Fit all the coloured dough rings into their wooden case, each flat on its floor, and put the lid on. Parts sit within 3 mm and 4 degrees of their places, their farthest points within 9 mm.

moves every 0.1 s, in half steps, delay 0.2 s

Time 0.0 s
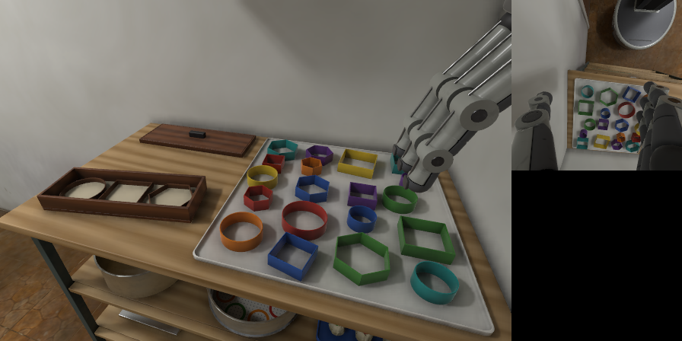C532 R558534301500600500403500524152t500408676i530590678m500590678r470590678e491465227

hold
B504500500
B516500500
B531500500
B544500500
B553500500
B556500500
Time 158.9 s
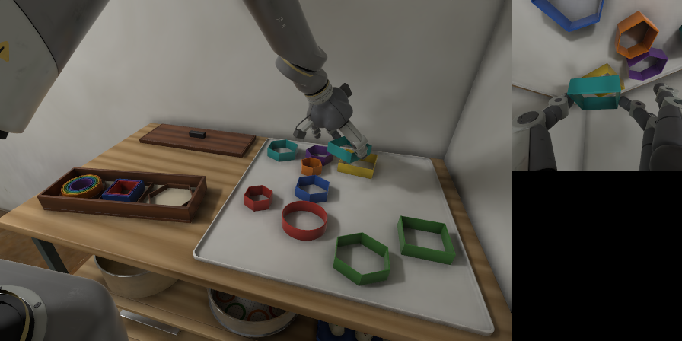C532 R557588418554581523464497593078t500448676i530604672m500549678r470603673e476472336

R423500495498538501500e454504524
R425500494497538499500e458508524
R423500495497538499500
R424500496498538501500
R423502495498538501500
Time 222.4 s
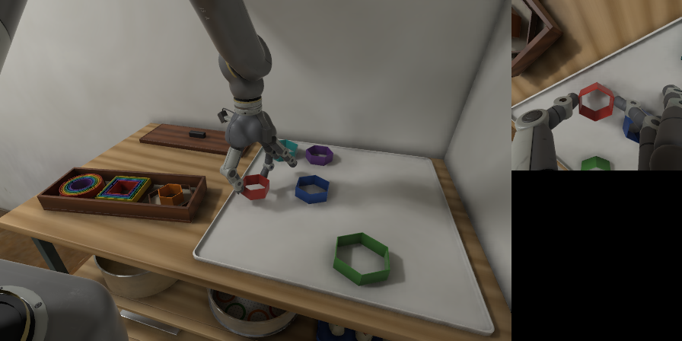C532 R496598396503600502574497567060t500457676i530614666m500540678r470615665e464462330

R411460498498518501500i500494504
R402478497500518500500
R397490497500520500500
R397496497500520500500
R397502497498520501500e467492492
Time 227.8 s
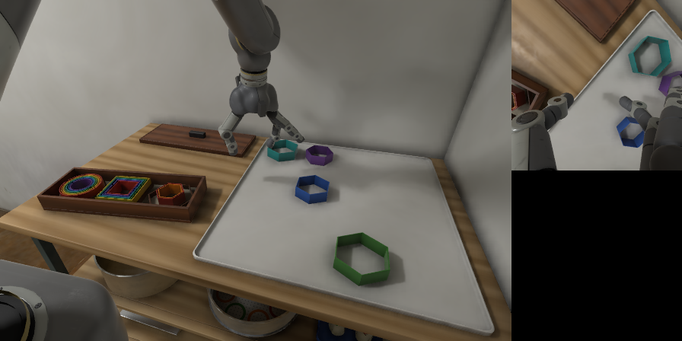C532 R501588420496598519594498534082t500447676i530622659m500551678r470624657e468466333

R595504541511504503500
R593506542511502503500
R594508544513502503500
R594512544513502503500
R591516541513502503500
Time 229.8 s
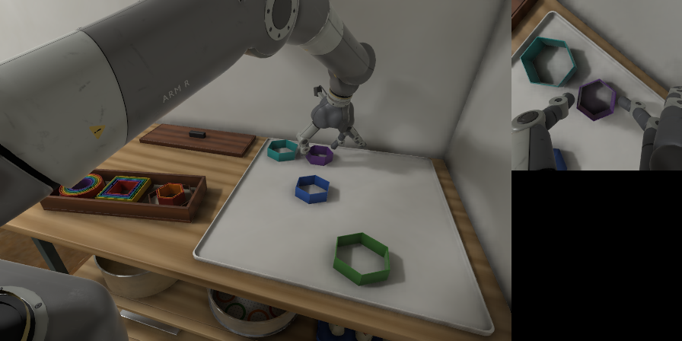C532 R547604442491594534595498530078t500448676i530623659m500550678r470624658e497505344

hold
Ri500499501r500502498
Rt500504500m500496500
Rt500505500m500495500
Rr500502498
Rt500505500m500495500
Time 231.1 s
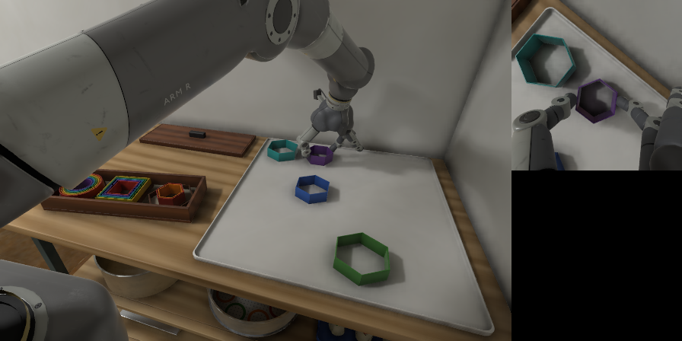C532 R548605442492594534595498530069t500453676i530620661m500545678r470615665e497506344

R496454497
R487438493r500501499
R459440481500498500500e483424471
R431452466500496500500e473404460
R415466456500496500500
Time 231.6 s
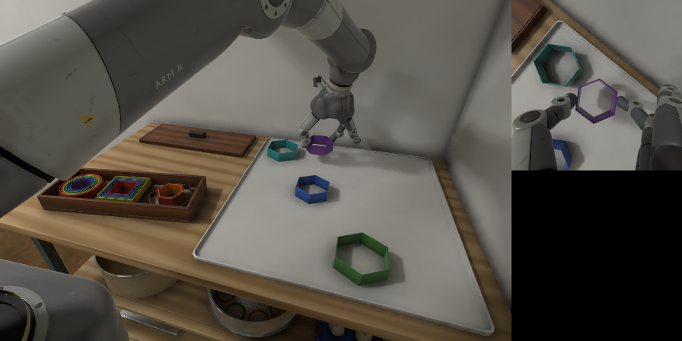C532 R545594440492593535595497530068t500453676i530612668m500545678r470608670e495500342

R406480454500496500500
R405488454498494501500
R406492454498494501500
R406494454499494503500
R406496452499494503500
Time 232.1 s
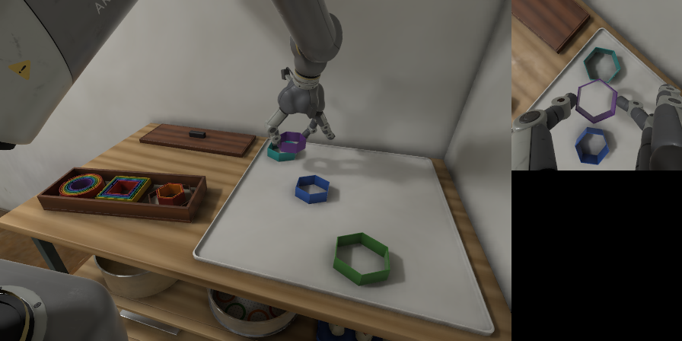C532 R521587429491593535594496534068t500453676i530611668m500545678r470608670e485475331

R406496452498494501500
R406498454
R406498454498496501500
R406500454498494501500
R406500454498494501500
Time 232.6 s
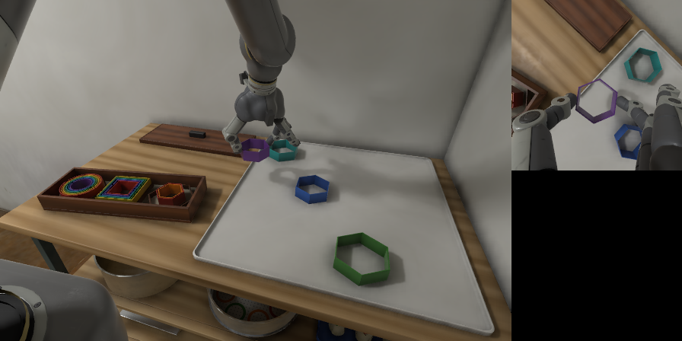C532 R492586414489593535592496538068t500453676i530611668m500545678r470608670e471458320

R406500454498494501500
R406502454499494503500
R408504453499494503500
R406506454498494501500
R407508455
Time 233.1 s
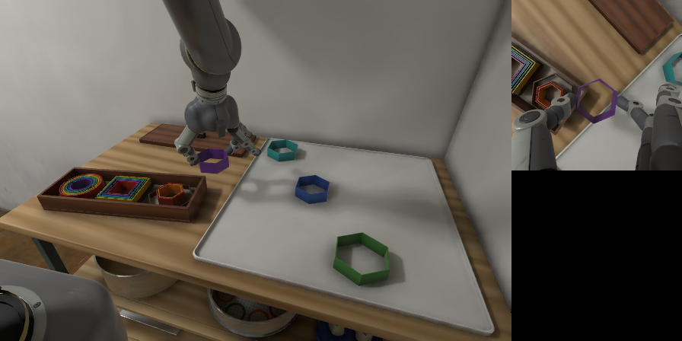C532 R469587402487593534590497543068t500453676i530611668m500545678r470608670e462452313

R415514458498496501500
R430520464
R455522478
R478522489
R494514496
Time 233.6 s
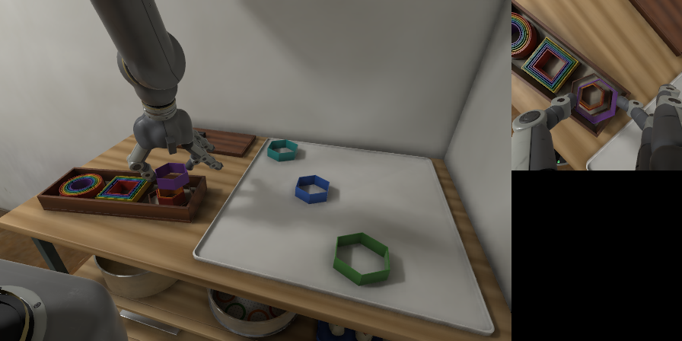C532 R447591391486593533589497546068t500453676i530611668m500545678r470608670e453447309

hold
hold
R501506502
R501512502
R501514502
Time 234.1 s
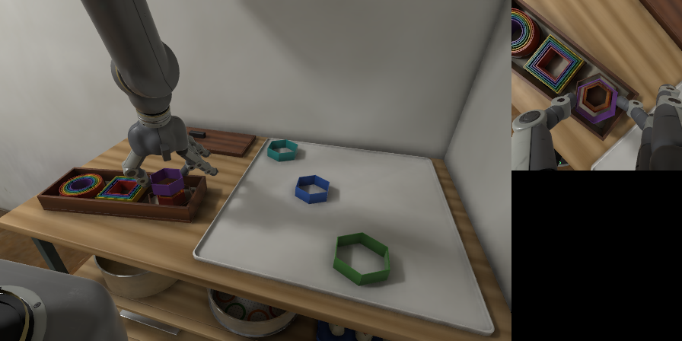C532 R445593390486593533589498546068t500453676i530611668m500545678r470608670e453448310

R502514499500502500500
R500516500
R500520500
R500524500
R500528500
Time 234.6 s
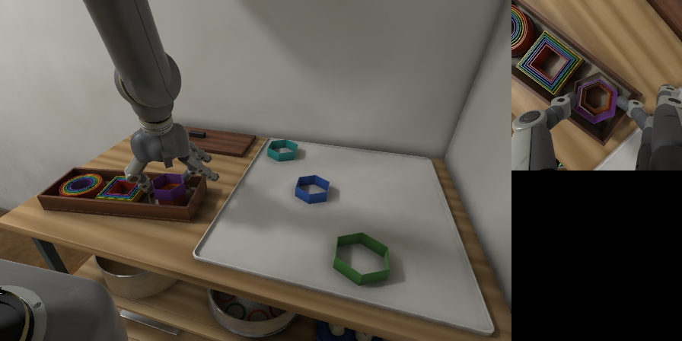C532 R445598391486594533589498545068t500453676i530611668m500545678r470608670e456451315

R500526500
R500520500502500499500
hold
hold
hold
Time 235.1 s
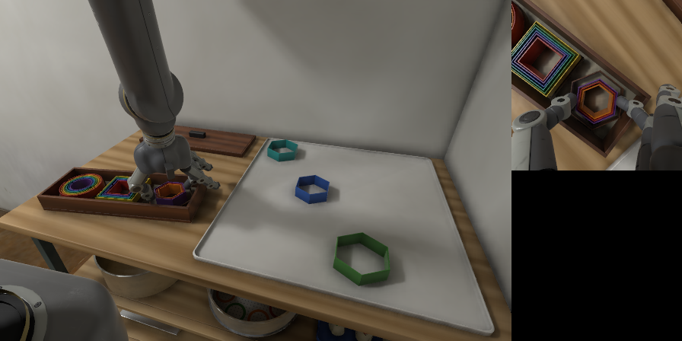C532 R445604391486593533589497545068t500453675i530611668m500545678r470608670e460453319

Rt500502500i500501499m500496500r500502499
Rt500499500i500501500m500499500r500501500
Rt500498500m500501500
Rt500497500i500501499m500503500
R500502500t500496500m500503500
hold
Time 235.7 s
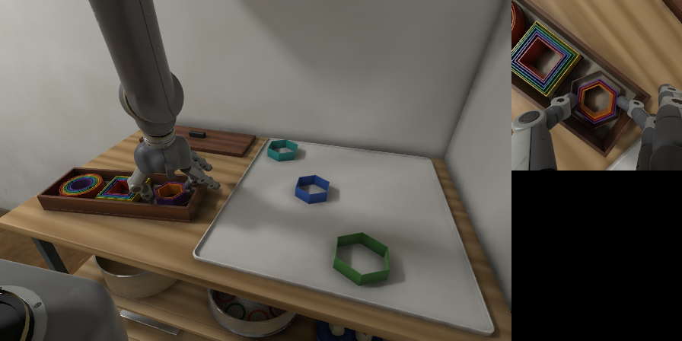C532 R445604391486593533589498545070t500453675i530610668m500546678r470608670e460454319

Ri500504497r500506496
Ri500509493r500508494
R500494500i500511492r500514489
R500482500i500509492r500510492
R504464500t500493501i500506495m500507500r500508494
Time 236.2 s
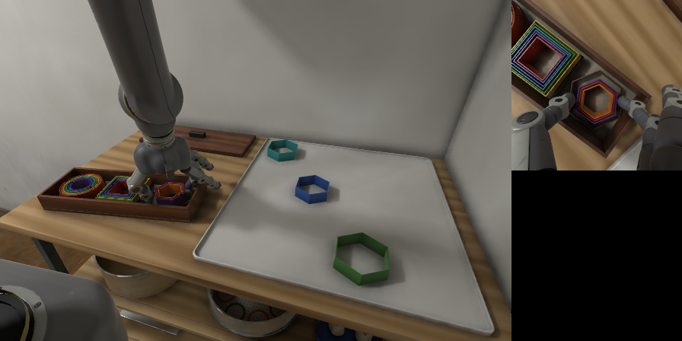C532 R445604391486593533589497545076t500449675i530618663m500549678r470612667e459453319

R512446501i500504497r500505496
R533442503496498497500r500505496
R564452507492494497500i500501499r500506495
R588468513489492497500
R601482513488492495500
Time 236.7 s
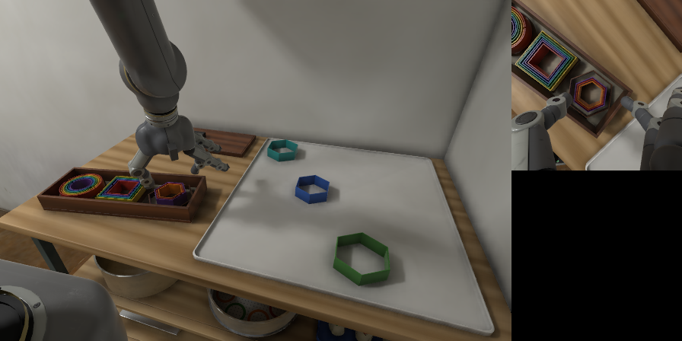C532 R451592391487594532589497546088t500443676i530624658m500555678r470621661e454448311

R603490512487490493500i500503497
R602494511489490492500
R603498512489492492500e538522521
R600500511489492492500
R600502511489492492500
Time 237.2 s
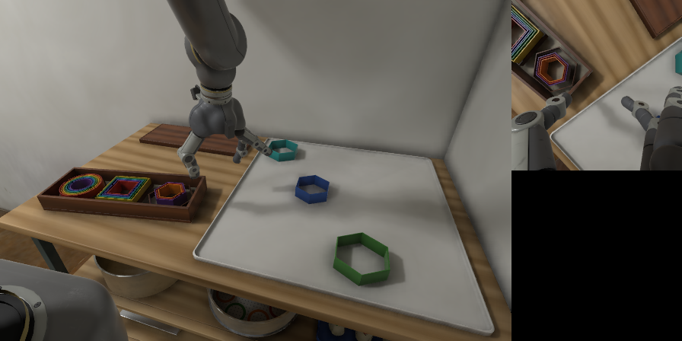C532 R478588394490597520584497554089t500443676i530622659m500555678r470625657e460451313

R599502512489492492500
R600504511489490492500
R600506511490490489500
R600508511490492489500
R599512512491492491500
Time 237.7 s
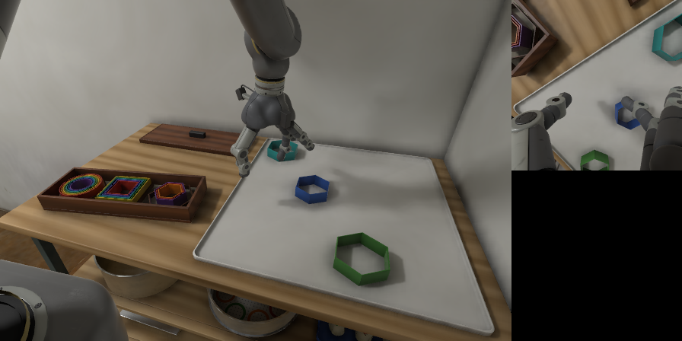C532 R506589397495599509579498561089t500443676i530622659m500555678r470625657e471459321

R591520512494492492500
R579532509495494494500
R555534506497498495500
R526530502
R507520501
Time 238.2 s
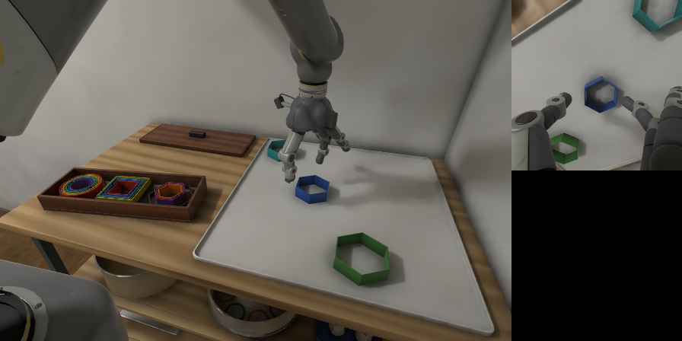C532 R531594400501600502574498567089t500443676i530622659m500555678r470625657e481471330

hold
R498502501
hold
hold
R500506500t500501500i500502498m500497500r500499500
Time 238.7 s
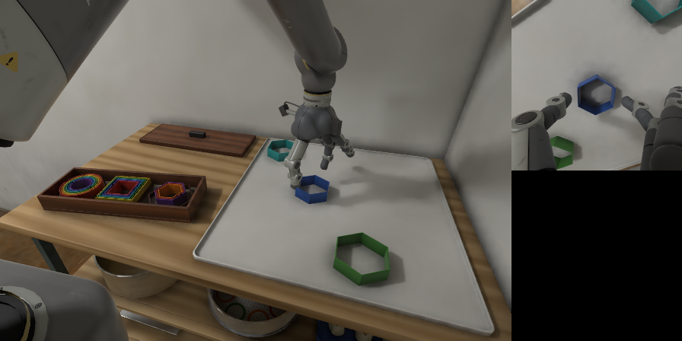C532 R533598400502600502574497567089t500443676i530622659m500555678r470625657e483474332

R500514500t500504500i500499501m500493500r500496503
R500524500t500501500i500502498m500497500r500499500
R500528500i500504496m500501500r500502499
R500526500i500504496
R500518500i500505496
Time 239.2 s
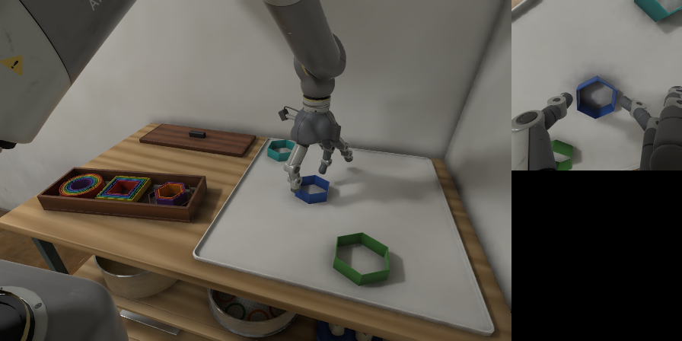C532 R533602400502600502575497567083t500445676i530621660m500551678r470622659e484476333

Ri500503497
Ri500504496
Rt500504500i500501499m500496500
Rt500509500m500495500
Rt500504500
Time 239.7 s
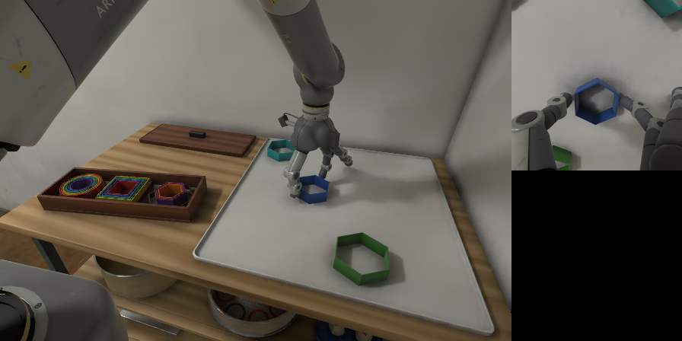C532 R533605400502600502574497567086t500444676i530624657m500554678r470625657e485477334

Rt500504500m500495500
Rt500500499m500498500
Rt500504499i500496503m500493499r500497502
Ri500493506r500494506
R500488500t500505500i500493506m500493500r500493506
R500474500t500505500i500492506m500493500r500492506
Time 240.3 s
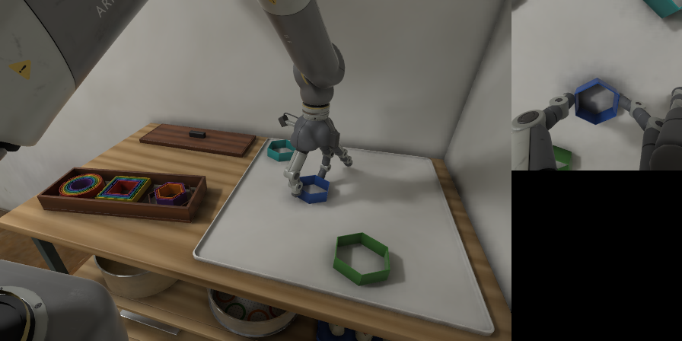C532 R533605400502600502575497567076t500449676i530622660m500549678r470622659e485477334

R497454499i500492506r500492506
R488440499i500492506r500492506
R458440497498504501500i500492505r500492505
R426448495498508501500i500493504r500492505
R407464494500510500500
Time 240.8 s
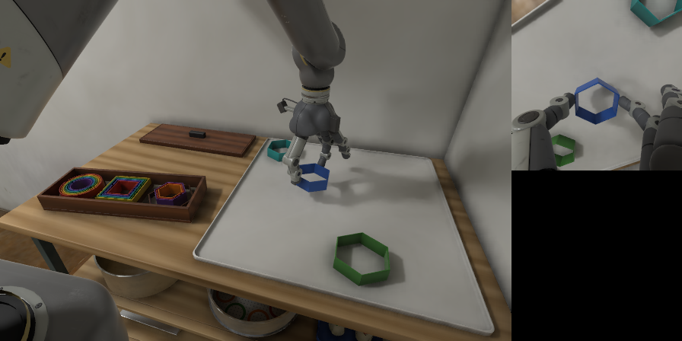C532 R531594400502600502575497566076t500450676i530612667m500549678r470612667e482473331

R399478491500512500500i500495503r500495503
R397488492498512501500
R396492495498512501500
R395496493498512501500e456474484
R397496492500512500500
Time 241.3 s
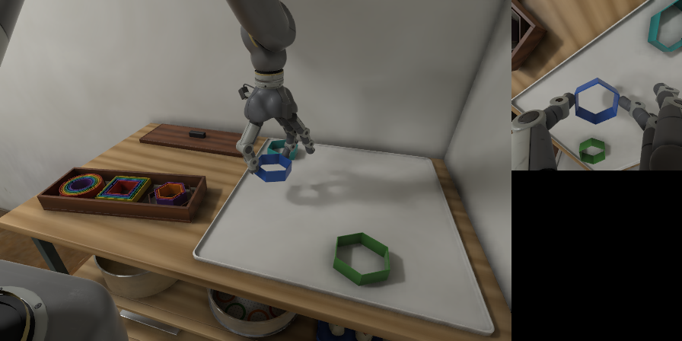C532 R501587398503600502582497557076t500450676i530603672m500549678r470603672e464459325

R397498492500512500500
R397500492498512501500
R397500492499512503500
R397502492499514503500
R397504492500514500500
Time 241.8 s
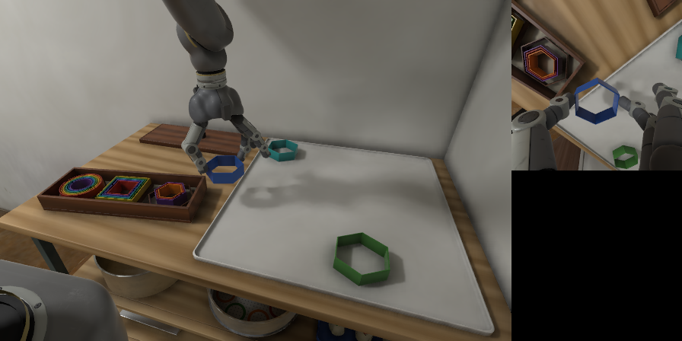C532 R476586396503600501588497548076t500450676i530602673m500549678r470603672e454454322

R398508494500512500500
R407514494499508503500
R423522495499504503500
R453526495500502500500
R479522498
